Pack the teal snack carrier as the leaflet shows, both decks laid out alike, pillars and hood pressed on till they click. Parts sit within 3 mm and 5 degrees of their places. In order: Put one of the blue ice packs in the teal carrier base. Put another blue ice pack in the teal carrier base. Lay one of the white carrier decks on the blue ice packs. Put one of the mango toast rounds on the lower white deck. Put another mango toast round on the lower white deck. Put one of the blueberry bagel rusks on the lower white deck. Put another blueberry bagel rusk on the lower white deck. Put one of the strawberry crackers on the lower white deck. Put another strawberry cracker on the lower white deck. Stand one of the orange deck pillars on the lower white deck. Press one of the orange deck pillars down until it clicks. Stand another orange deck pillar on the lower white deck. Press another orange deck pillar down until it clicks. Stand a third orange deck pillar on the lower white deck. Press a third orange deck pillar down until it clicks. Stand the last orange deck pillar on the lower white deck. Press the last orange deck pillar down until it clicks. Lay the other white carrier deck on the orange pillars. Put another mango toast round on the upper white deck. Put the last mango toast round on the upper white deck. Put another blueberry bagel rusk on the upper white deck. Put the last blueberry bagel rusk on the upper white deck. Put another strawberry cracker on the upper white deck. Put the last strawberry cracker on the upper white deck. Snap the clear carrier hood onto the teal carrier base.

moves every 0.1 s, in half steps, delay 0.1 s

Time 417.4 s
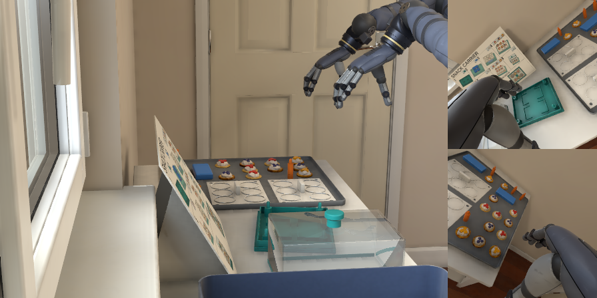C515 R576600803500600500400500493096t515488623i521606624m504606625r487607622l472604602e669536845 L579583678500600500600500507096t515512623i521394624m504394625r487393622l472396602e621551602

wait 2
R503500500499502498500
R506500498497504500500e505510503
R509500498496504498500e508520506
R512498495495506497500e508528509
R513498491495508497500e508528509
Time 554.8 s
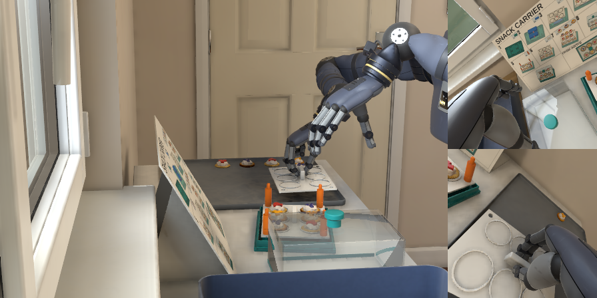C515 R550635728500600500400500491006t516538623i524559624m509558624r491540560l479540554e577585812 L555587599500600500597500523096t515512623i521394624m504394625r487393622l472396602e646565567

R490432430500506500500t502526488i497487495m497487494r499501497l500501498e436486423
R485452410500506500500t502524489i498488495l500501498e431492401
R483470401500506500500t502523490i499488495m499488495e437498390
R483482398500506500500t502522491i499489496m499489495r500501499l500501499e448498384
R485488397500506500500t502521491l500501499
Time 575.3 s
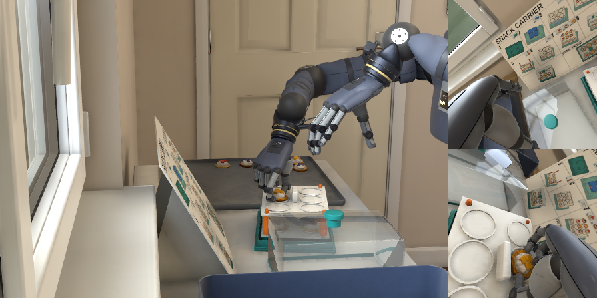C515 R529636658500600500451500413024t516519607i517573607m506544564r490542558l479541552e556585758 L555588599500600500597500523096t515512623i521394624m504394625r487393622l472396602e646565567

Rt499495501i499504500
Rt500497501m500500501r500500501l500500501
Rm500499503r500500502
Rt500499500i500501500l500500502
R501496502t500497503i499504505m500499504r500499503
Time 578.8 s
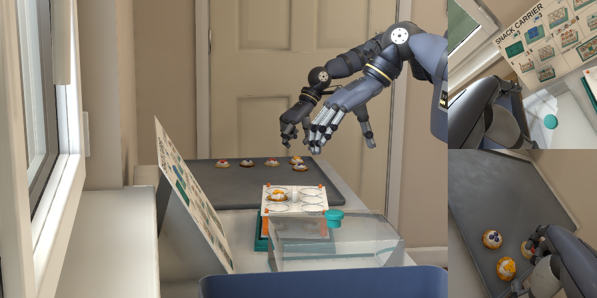C515 R553643800500600500421500438035t515512611i515581612m506543574r490540566l479539559e640563840 L555588599500600500597500523096t515512623i521394624m504394625r487393622l472396602e646565567

hold
R500498500500500500500
hold
hold
R497524497
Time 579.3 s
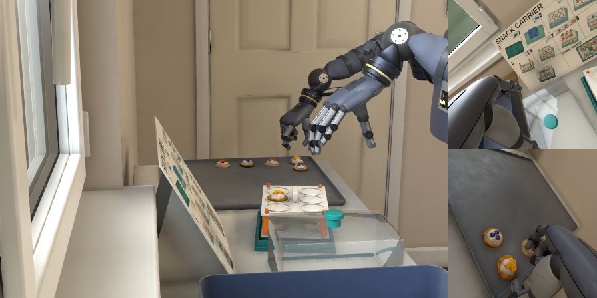C515 R553642800500600500421500438035t515512611i515581612m506543574r490540566l479539559e639563840 L555588599500600500597500523096t515512623i521394624m504394625r487393622l472396602e646565567

R497548497
R499548498
R499534498
R502522499
R500514500
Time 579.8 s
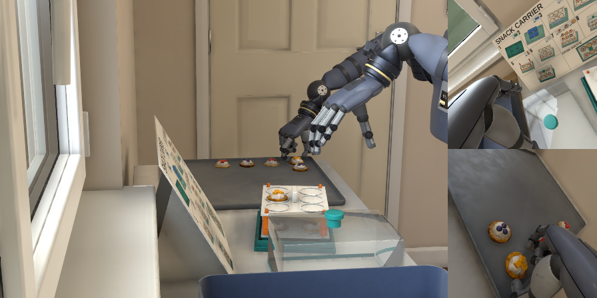C515 R553652799500600500421500438035t515512611i515581612m506543574r490540566l479539559e635564840 L555588599500600500597500523096t515512623i521394624m504394625r487393622l472396602e646565567

R491508492
R483502486
R478500484
R481500484
R496498495
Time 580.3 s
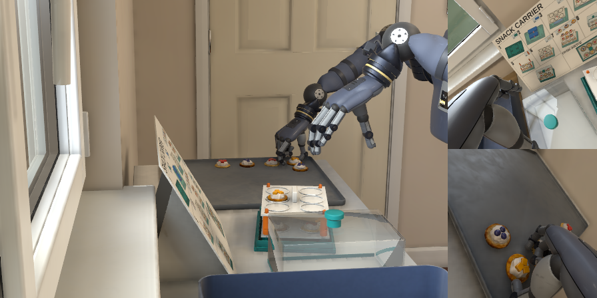C515 R549654796500600500421500438035t515512611i515581612m506543574r490540566l479539559e630565840 L555588599500600500597500523096t515512623i521394624m504394625r487393622l472396602e646565567

R509498508
hold
R505500503
hold
R500500500
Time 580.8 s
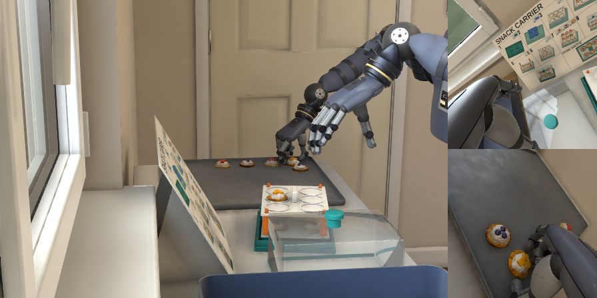C515 R550654797500600500421500438035t515512611i515581612m506543574r490540566l479539559e631565840 L555588599500600500597500523096t515512623i521394624m504394625r487393622l472396602e646565567

hold
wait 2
R500504500
R502510499t501504496i501496496
R502512499t501505495i501495495
R500512500
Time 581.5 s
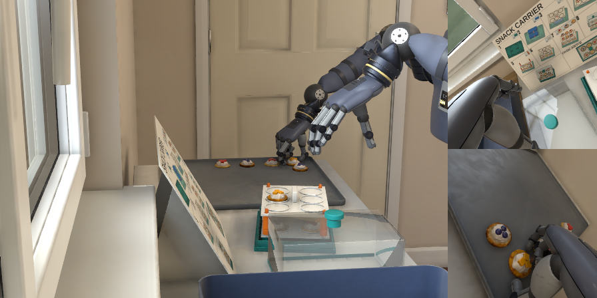C515 R550655797500600500421500438031t515515609i516579610m506543574r490540566l479539559e630565840 L555588599500600500597500523096t515512623i521394624m504394625r487393622l472396602e646565567

R500508500t501504499i501496499
Rt501505500i501495500
hold
Rt500499500i499500500
Rt500501499i500498499r500501499
